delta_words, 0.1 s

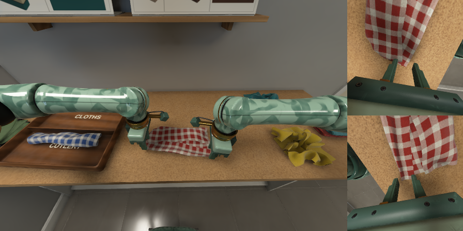R 145 409 209, -1 100 0, 16 0 99, 32. L -113 408 249, 0 100 0, -4 0 -100, 38. Base. Head 0 46. Camera 1267, 0 72 70, 100 0 0

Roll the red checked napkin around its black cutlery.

R down 3 ccw 4 L down 4 cw 7 B500500500
